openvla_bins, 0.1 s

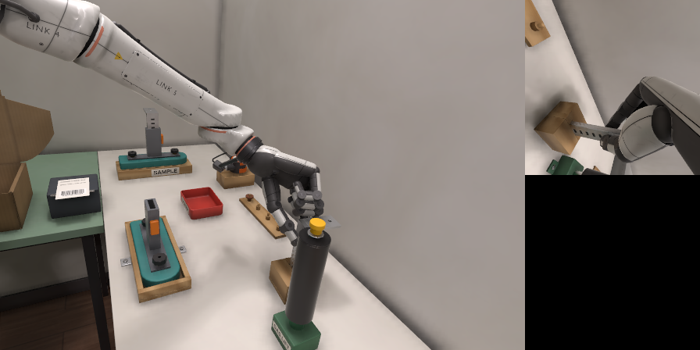R 82 123 626, 23 93 -30, 90 -8 42, 0, tips 22 50 177, 23 75 179, 9 62 97, -14 57 86, -30 57 77. Base. Camera 494, 10 -91 -40

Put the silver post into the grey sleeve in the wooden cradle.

129 122 126 128 128 128 0 128 128 128 128 128 128 128 128 128 128 128 128 128 128 128 128 128 128
